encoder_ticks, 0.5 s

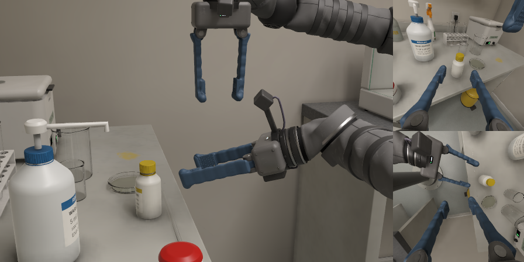R joints 100 10 -77 75 -135 135 97, 550 10 231, 0 0 -100, 98 18 0, 53. L joints 69 45 -90 128 22 -77 -74, 593 81 105, 89 -29 -34, -31 -95 0, 65. Camera 600 792 384, -1 -96 -28, -100 1 0
3183,2156,1167,2904,517,3584,3149,53,2837,2566,1022,3504,2296,1171,1200,65

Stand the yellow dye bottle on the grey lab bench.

done
